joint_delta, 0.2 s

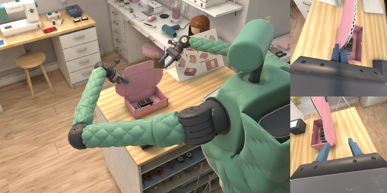R joints 66 41 -69 85 117 -59 -62, 887 -100 201, 1 82 -58, 100 0 2, 60. L joints 60 47 -60 91 107 -71 -58, 848 198 195, -1 -71 -71, -100 1 0, 2. Torso joints 749. Base. Camera -520 751 1251, 70 -35 -63, -48 -88 -4

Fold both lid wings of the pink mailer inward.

R494488497497490510504500 L499500500499501500499498 B500500500
